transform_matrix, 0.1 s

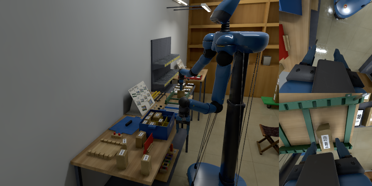R 262 -778 972, 0 0 -100, -19 -98 0, 65. L 374 394 994, 0 0 -100, -97 25 0, 62. Base. Camera 548 1732 1700, 9 -95 -30, -100 -9 -2
right matrix: 0.982 -0.186 -0.001 0.262 -0.186 -0.982 -0.001 -0.778 -0.001 0.001 -1.000 0.972; gripper: 0.065
left matrix: -0.254 -0.967 0.001 0.374 -0.967 0.254 0.001 0.394 -0.001 -0.001 -1.000 0.994; gripper: 0.062
base: 0.000 0.000 0.000

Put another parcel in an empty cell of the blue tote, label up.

right matrix: 0.983 -0.186 -0.001 0.263 -0.186 -0.983 -0.003 -0.779 0.000 0.003 -1.000 0.960
left matrix: -0.254 -0.967 0.001 0.374 -0.967 0.254 0.001 0.395 -0.001 -0.001 -1.000 0.994
